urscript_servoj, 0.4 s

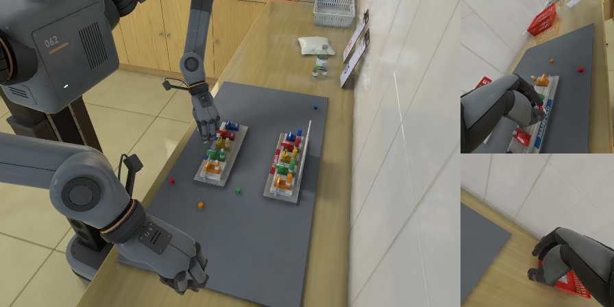R joints 99 94 -112 114 72 -37 49, 611 -353 250, 1 1 -100, 100 3 1, 28, tips 17 24 123, 25 68 125, 6 69 124, -13 40 67. L joints 98 79 -146 135 -16 -26 108, 394 141 88, 0 -1 -100, -79 61 -1, 7, tips 17 -35 123, 25 -59 124, 6 -57 125, -13 -40 61. Torso joints 701. Base. Camera 786 -545 755, -29 66 -69, 92 40 0
servoj([1.7282, 1.6432, -1.9560, 1.9819, 1.2524, -0.6529, 0.8600]) # right
rq_move(182) # right
set_thumb([0.017, 0.024, 0.123]) # right
set_index([0.025, 0.068, 0.125]) # right
set_middle([0.006, 0.069, 0.124]) # right
set_ring([-0.013, 0.040, 0.067]) # right
servoj([1.7049, 1.3763, -2.5508, 2.3632, -0.2779, -0.4615, 1.8807]) # left
rq_move(237) # left
set_thumb([0.017, -0.035, 0.123]) # left
set_index([0.025, -0.059, 0.124]) # left
set_middle([0.006, -0.057, 0.125]) # left
set_ring([-0.013, -0.040, 0.061]) # left
set_torso([0.701])
set_base([0.000, 0.000, 0.0000])

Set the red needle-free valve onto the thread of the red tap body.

servoj([1.7302, 1.6428, -1.9548, 1.9817, 1.2555, -0.6552, 0.8587]) # right
rq_move(181) # right
set_ring([-0.013, 0.040, 0.066]) # right
servoj([1.4854, 1.3583, -2.2085, 2.4793, 0.1913, -1.0716, 2.0465]) # left
rq_move(255) # left
set_thumb([0.017, -0.044, 0.120]) # left
set_index([0.025, -0.055, 0.123]) # left
set_middle([0.006, -0.052, 0.122]) # left
set_ring([-0.013, -0.041, 0.058]) # left
set_torso([0.700])
set_base([0.000, 0.000, -0.0002])
